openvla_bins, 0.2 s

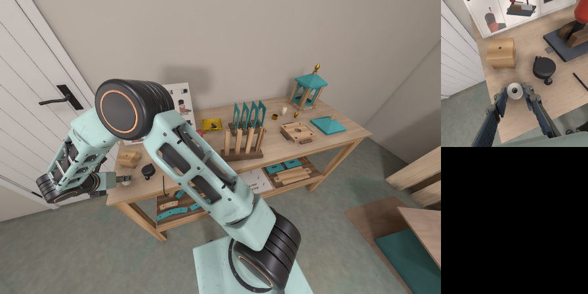R -439 143 661, -7 15 99, 99 -9 8, 37. Base. Camera 617, 0 -69 -72

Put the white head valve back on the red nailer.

128 121 121 128 128 128 56 128 128 128
